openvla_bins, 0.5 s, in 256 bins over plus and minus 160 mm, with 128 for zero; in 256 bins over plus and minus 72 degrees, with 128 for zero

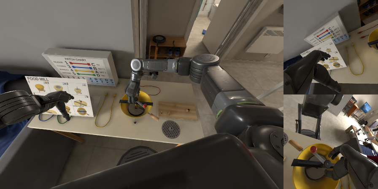R -41 24 671, 5 51 86, -47 77 -42, 42, tips 15 18 124, 24 76 126, 6 76 125, -10 40 66, -21 39 60. L -350 62 495, 0 58 81, 27 78 -56, 96, tips 15 12 123, 21 -106 124, 4 -106 125, -13 -107 122, -28 -104 102. Base. Head -16 54. Camera 1467, 0 -58 -81

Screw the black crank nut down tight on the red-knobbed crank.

128 127 127 118 80 59 114 128 128 128 128 128 128 128 128 128 128 128 128 128 128 128 127 128 128 128 128 128 255 128 128 128 128 128 128 128 128 128 128 128 128 128 128 128 128 128 128 128 128
